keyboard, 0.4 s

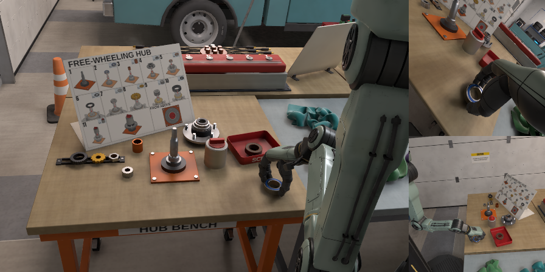R 263 754 879, 0 100 0, -48 0 88, 52, tips 20 19 149, 31 90 150, 8 90 150, -14 49 76. Camera 774, 4 56 83, 100 -7 0

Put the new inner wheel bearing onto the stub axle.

> a9 r37 w2 x15 thumb 0 1 0 index 0 -2 0 middle 0 -1 0 ring 0 1 -4
